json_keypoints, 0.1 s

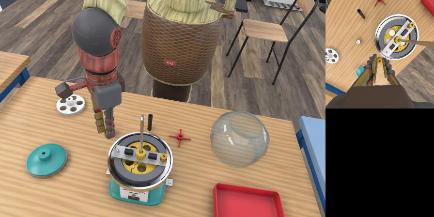R 711 -61 926, 1 0 -100, 68 73 1, 16. Base. Camera 1051 134 1422, -68 -11 -73, -26 96 9
{"arm": {"points": [709.2, -60.4, 1046.1, 698.2, -73.9, 926.0, 722.9, -47.2, 926.2]}, "base": [0.0, 0.0, 0.000]}

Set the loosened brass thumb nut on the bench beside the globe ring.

{"arm": {"points": [698.1, -86.7, 1032.0, 686.7, -92.1, 911.8, 711.8, -81.5, 912.1]}, "base": [0.0, -0.2, 0.000]}
